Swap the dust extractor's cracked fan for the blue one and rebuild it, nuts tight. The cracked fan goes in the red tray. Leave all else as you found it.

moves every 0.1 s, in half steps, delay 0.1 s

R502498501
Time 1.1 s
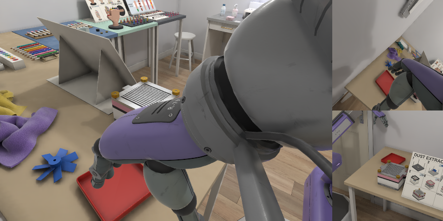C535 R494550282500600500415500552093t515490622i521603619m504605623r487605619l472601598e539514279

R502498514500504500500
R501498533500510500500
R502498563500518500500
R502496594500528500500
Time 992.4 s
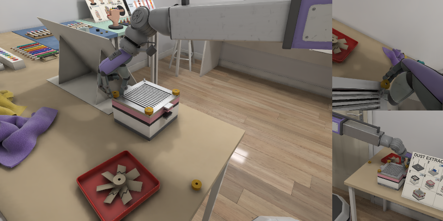C535 R462583392500600500410500457021t515527622i524562622m507564623r492531578l482532570e507529395

Rt501515496i499495499m499492497r500499496l501499497
Rt501510497i499496499m500494498l502499496
R503498501500506500500t501511497i499495499m500494498r500499496l502499496
R503498501500542500500t501512496i499494498m500493497r500499496l502499496
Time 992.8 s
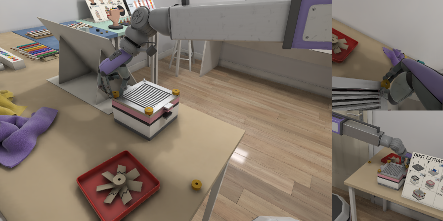C535 R463584392500600500409500458018t515530621i523562623m506563622r492531575l483531567e508529395

R503498501502580499500t501513496i499493498r500499496l501499496
R503498501502600499500t501514495m499492497r500499496l501499496
R503498501501602502500t501516495i499492498m499490497r500499496
R503498501503604501500t502518494i498490498m499489496r500499496l500500498
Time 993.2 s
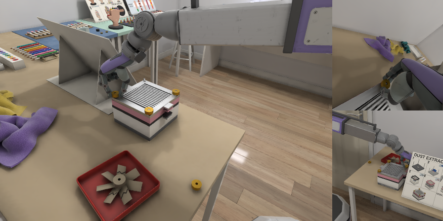C535 R463584392501600499401501513018t515531621i524562622m506564622r492529571l484530562e512529384

R502498499503604501500r500499496l500500498
R502498499503604501500i498489497m500488495r500499496
R503498501502604499500t501518493r500499496l500501499
R503498501503604498500
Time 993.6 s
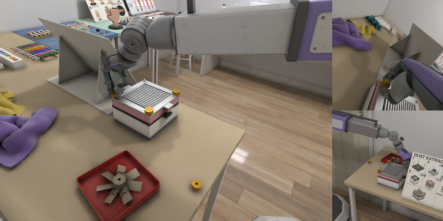C535 R462584392500600498445501583017t515531621i524562623m506564623r492528567l483530558e505529364

R503498501503604498500
R503498501502606499500r500500497l500501499
R503498501502606499500
R503498501501604497500
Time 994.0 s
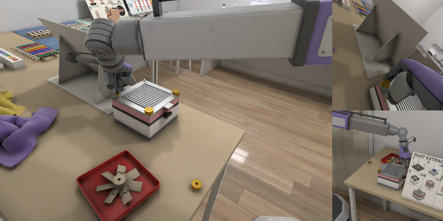C535 R462584393499600500508501600017t515531621i524562623m506563623r492528565l483531557e491529359

R504498500501596497500
R504498500501560497500
R503498498499524498500r499501498
hold
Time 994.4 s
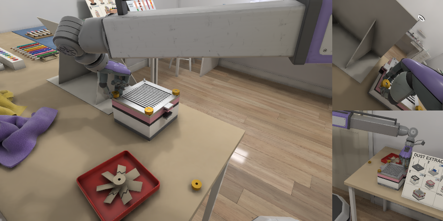C535 R462584393499600501559500580017t515531621i524562623m507563623r492528564l483531557e474530361

R502498499499500498500
R502496499499498498500t501514495i499493498m499492497r500500499
R504496500499494498500t500505499i500498500m500497499r501500500
R504496500498486501500t500499500i500501500m500501500r500499500
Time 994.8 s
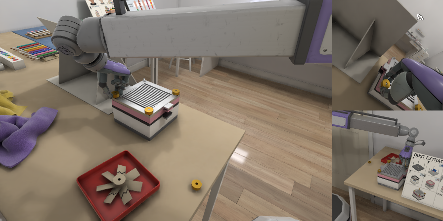C535 R462584393500600500559499581018t516530622i524562623m506564623r492528564l483531556e473530361

R503496501498452501500r499500500
R503496501500418500500t499499500i499500500m500501500r499500500
R503496498500402500500i500500499m500501500
R503496501500398500500t499498500i500503500m500503500
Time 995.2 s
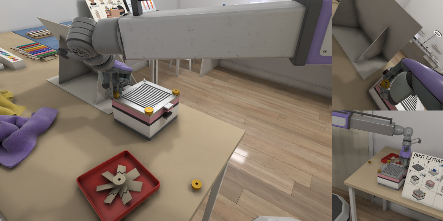C535 R462583392501600500523500597022t516528622i524565623m506565623r492528565l483531557e481529359

R503498501501396502500t500496500i500507500m500505500r500500503l500500504
R502498499499396503500i500506499
R504496500499396503500i500503500r500502507l500500509
R503496501499396503500t500499500r500501506
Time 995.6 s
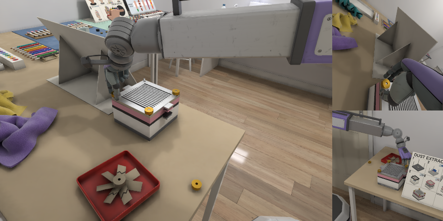C535 R462584392501600499451501587030t515525622i524571623m506570623r492528568l482531560e500529361

R504496502499396503500l500501508
R502496503499398503500r500501503l500501506
R502496503499396503500r500501503
R502496503498396504500
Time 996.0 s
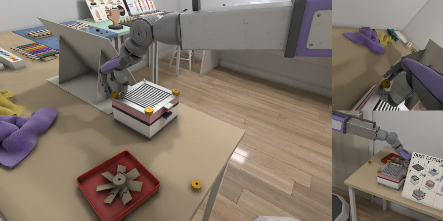C535 R463584392502600500405502530031t515524622i524570623m506570623r492530575l482531568e512529375

R502496503498396504500r499501502l500501502
R501496502498404504500
R499496503498438504500
hold
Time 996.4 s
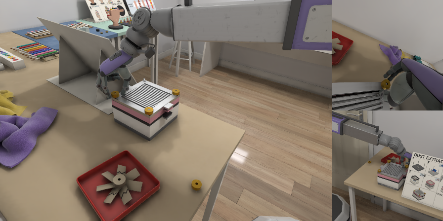C535 R462584392500600500409500459031t515524622i524570623m506570623r491531578l481532570e508529394

R503498501
hold
R503498501500500500500
hold
Rt500503500i500495500m500496500
Rt500505500i500493500m500495500
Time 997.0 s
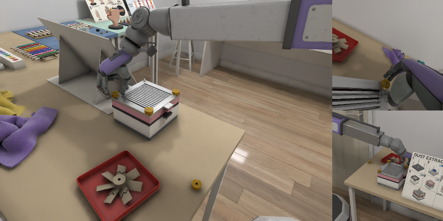C535 R463584393500600500410500457031t515524622i524570623m506570623r491531578l481532571e508529395

Ri500492499m500495500
Rt500504500i500493499m500495500
Rt500499500i500499500m500495500
Rm500495500
Rt500505499i499498500m500498499
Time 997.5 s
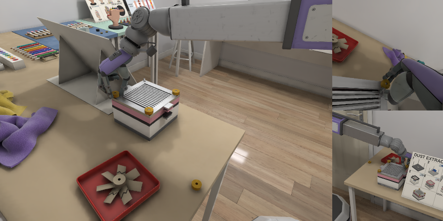C535 R462584392500600500410500457021t515527622i524564623m506563624r491531578l481532571e508529395

Rt501513496i499493498m500495497r500499496l501500497
Rt501513496m500494497l502499496
Rt501514496i499493499m499493497r500499496
R502496499500522500500t501514496i498492499r500499496l502500496
R502498499500562500500m499493497r500499496l502500496
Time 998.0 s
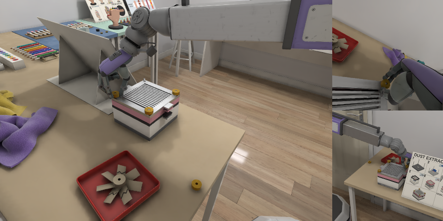C535 R462584393500600500409500459018t515530622i524563623m506563623r491530574l482531567e508529395

R503498501500592500500r500499496
R503498501502602499500t502515495m500493497r500499496l501500496
R503498501503604501500t503517494i499491498m500491497r500499496l501499496
R503498501503604501500t504519493i499490497m500490496r500499496
